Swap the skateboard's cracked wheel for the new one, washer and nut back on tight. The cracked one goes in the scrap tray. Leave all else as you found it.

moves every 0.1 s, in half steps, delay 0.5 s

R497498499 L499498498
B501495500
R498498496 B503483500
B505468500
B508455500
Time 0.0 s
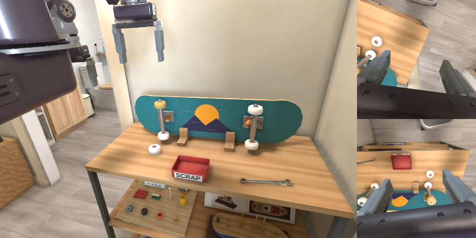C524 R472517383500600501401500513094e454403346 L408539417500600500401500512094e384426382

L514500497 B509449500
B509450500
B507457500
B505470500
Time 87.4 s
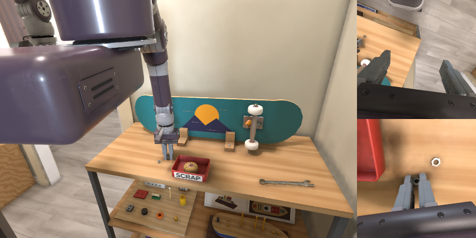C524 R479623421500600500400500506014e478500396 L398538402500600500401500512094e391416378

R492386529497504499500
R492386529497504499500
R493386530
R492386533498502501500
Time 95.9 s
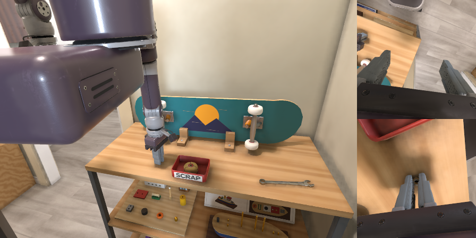C524 R470623414500600500455500411012e471498395 L398538402500600500401500512094e391416378

R501410520497462499500
R501394529497446499500
R503390532498438501500
R502388535498434501500
R503388537498432501500
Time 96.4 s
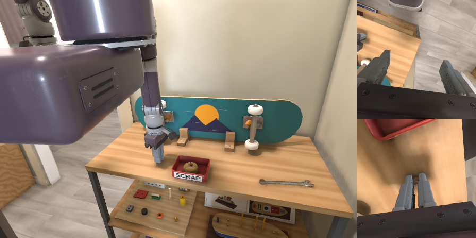C524 R470618414500600501458501409012e470491396 L398539402500600500401500512094e391416378

R501388538498432501500
R503390541498430501500
R502392548500424500500
R504398556500418500500
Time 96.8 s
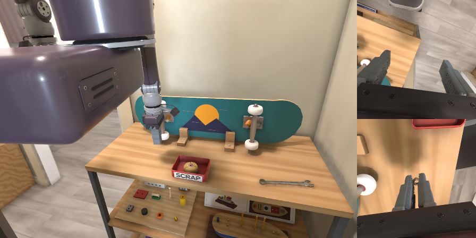C524 R470596421500600501496501400012e471470398 L398539402500600500401500512094e391416378

R504422574500412500500
R506450591498408501500
R505488589498418501500
R504514574500436500500
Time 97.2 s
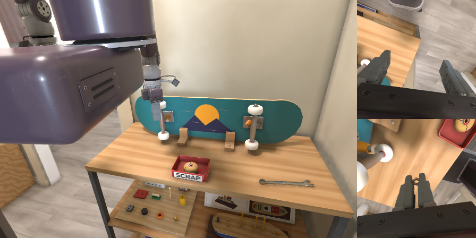C524 R471573429500600500544500410012e472453395 L398539402500600500401500512094e391416378

R504526543503464501500
R501524515
R500514500504498500500
hold
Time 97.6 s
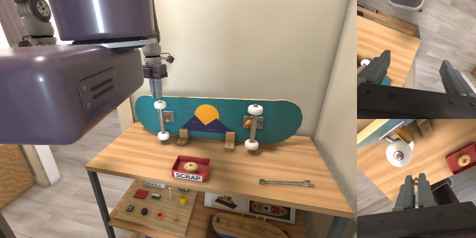C524 R472559445500600499589500454012e472454398 L398538402500600500401500512094e391416378

R500500496500500500500
hold
hold
R500504500
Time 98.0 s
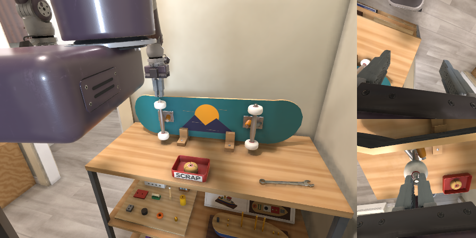C524 R472564453500600500597500475012e473462400 L398539402500600500401500512094e391416378

R499508498
R499510498
R499508498
R499508498
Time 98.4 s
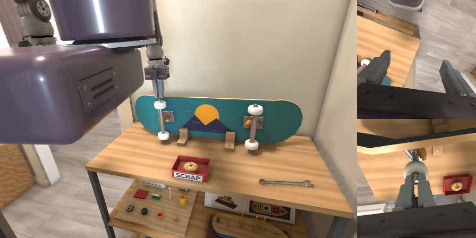C524 R472565453500600500597500475012e473462400 L398538402500600500401500512094e391416378

R499510498
hold
hold
R500504500500546500500
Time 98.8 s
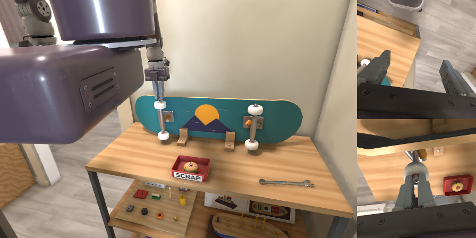C524 R472567453500600500597500475012e473464401 L398538402500600500401500512094e391416378

R502504499502592499500
R502504499502614499500
R502504499499614498500
R502504499499614498500
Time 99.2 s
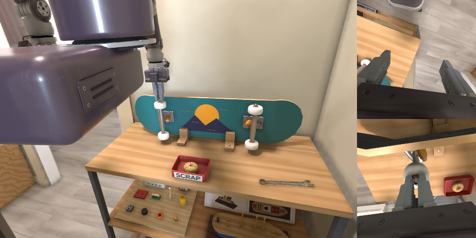C524 R472568453500600500597500475012e472465401 L398538401500600500401500512094e391416378

R501504497502616499500
R501504497502616499500
R501504497499614498500
R501504497499614498500
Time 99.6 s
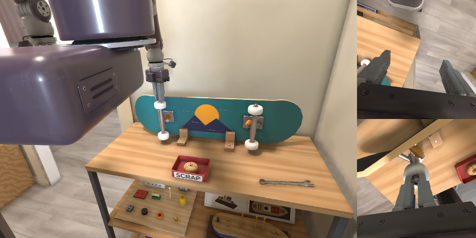C524 R472568453500600500565500424012e473465401 L398538402500600500401500512094e391416378

R499504498501616497500
R499504498502616499500
R499504498502616499500
R499504498500614500500
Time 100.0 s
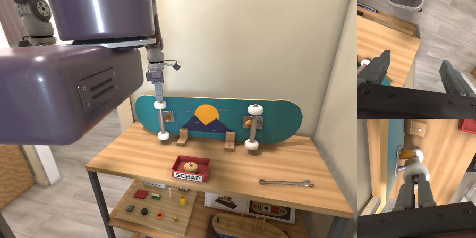C524 R472568453500600500488500401012e473465401 L398538402500600500401500512094e391416378

R499504498500614500500
R499504498502616499500
R499504498502616499500
R499504498500614500500
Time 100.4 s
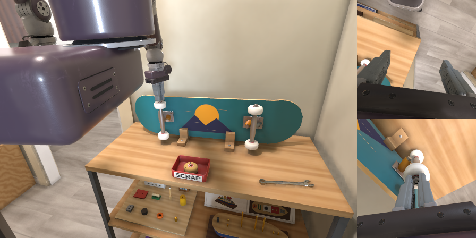C524 R472568453500600500419500441012e472465401 L398538402500600500401500512094e391416378

R499504498500614500500
R499504498500614500500
R500504500502616499500
R500504500501616497500
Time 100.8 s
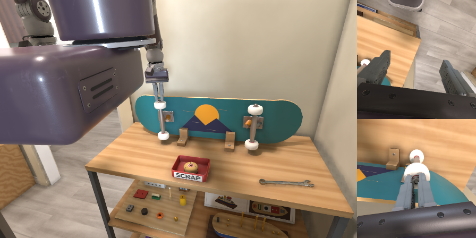C524 R472568453500600500402500520012e472464401 L398538402500600500401500512094e391416378

R500504500499614498500
R500504500500614500500
R500504500502616499500
R500504500502616499500
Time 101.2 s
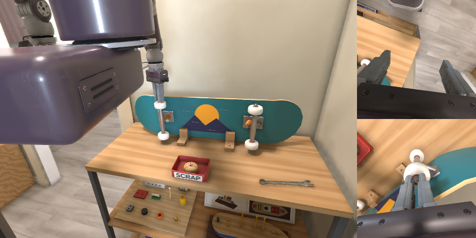C524 R472568453500600500447500585012e472465401 L398538402500600500401500512094e391416378

R500504500502614499500
R500504500502614499500
R500504500502608499500
R500504500500570500500
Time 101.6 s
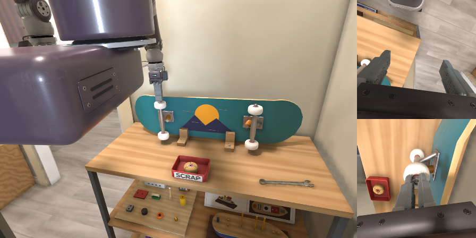C524 R472568453500600499526501596012e472465401 L398538402500600500401500512094e391416378

R500504500500528500500
hold
hold
R500504500500500500510
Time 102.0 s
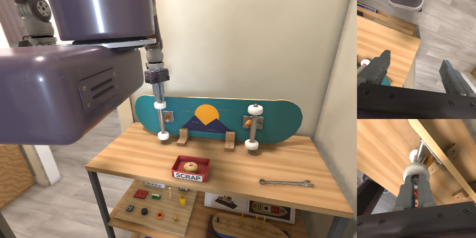C524 R472568453500600500588500547012e472465401 L398538402500600500401500512094e391416378

hold
hold
hold
R500496496502494499500
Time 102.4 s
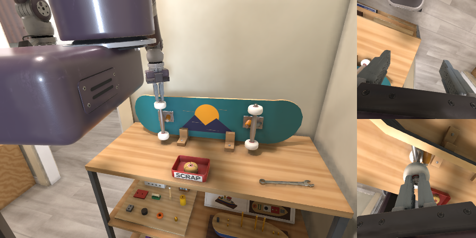C524 R472568453500600500596500527012e473466401 L398538401500600500401500512094e391416378

R500496496500456500500
R500496496500414500500
R501498497501394502500
R499498498501390502500
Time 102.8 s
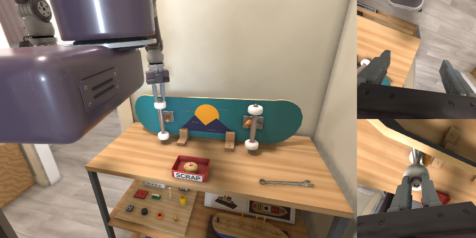C524 R472569454500600499596500527022e472466401 L398539402500600500401500512094e391416378

R499498498500388500500
R499498498500388500500
R501498497498388501500
R501498497498388501500
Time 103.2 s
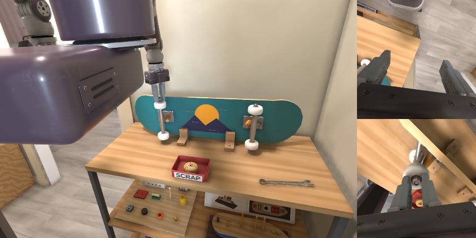C524 R472568453500600500571500570022e472465401 L398538402500600500401500512094e391416378

R501498497499388503500
R501498497501390502500
R501498497501390502500
R498498496500390500500
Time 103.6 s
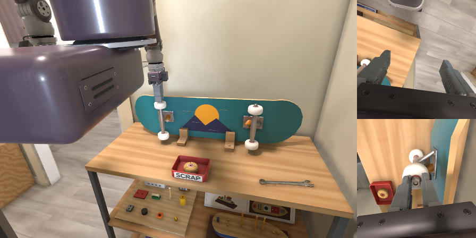C524 R472568453500600500498500600022e472465401 L398538402500600500401500512094e391416378

R499498498500388500500
R499498498500388500500
R501498497498388501500
R501498497498390501500e501498506 Le500502500
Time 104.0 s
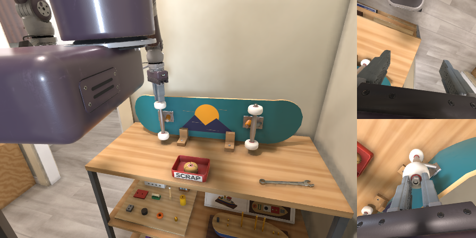C524 R472568453500600500427500568022e472465401 L398538402500600500401500512094e391416378

R501498497501388502500
R500498496501388502500
R498498496500388500500
R499498498500390500500
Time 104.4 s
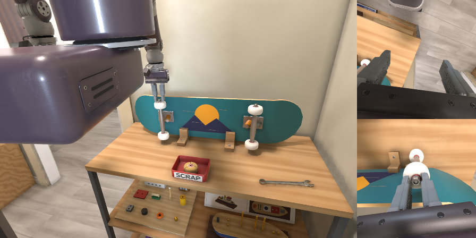C524 R472568453500600500400500494022e472465401 L398538402500600500401500512094e391416378

R499498498500390500500e500506500 Le503498510
R501498497500390500500
R501498497500388500500
R501500497501388502500
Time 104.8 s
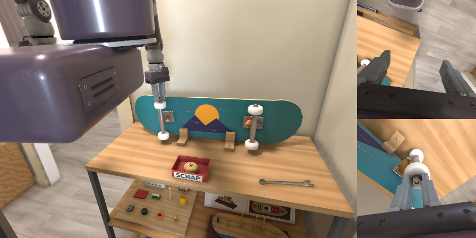C524 R472568453500600500435500424022e472464401 L398539402500600500401500512094e391416378

R499496498501390502500
R500496496500396500500
R500498496500432500500
hold
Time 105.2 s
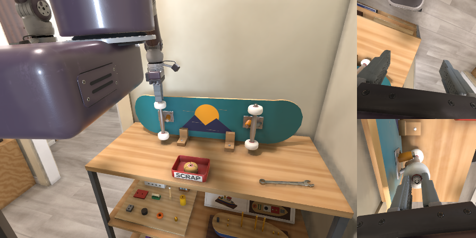C524 R472568453500600500510500400022e472465401 L398539402500600500401500512094e392416379

R500498500
hold
R499498498500500500488
hold
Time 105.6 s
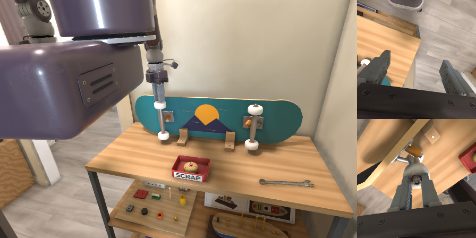C524 R472568453500600500571500429022e472464401 L398538402500600500401500512094e392415379

R499498498500500500497
hold
R499498498500508500497
R499496498500546500497
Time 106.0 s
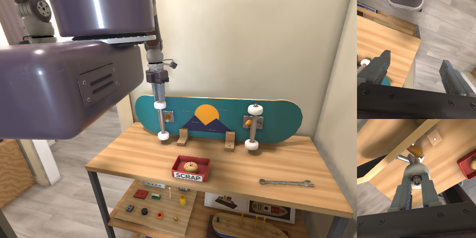C524 R472568453500600500572500430013e472465401 L398538402500600500401500512094e392416379

R499496498502586499497
R499496498502606499497
R499496498500610500505
R499496498500612500500
R499496498500612500500
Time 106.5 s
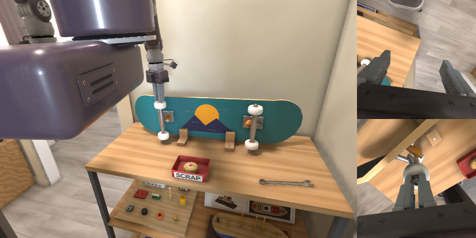C524 R472568453500600500568500426013e472465401 L398538402500600500401500512094e392416379

R500496500500610500500
R500496500501610497500
R500496500501612497500
R500496500502612499500
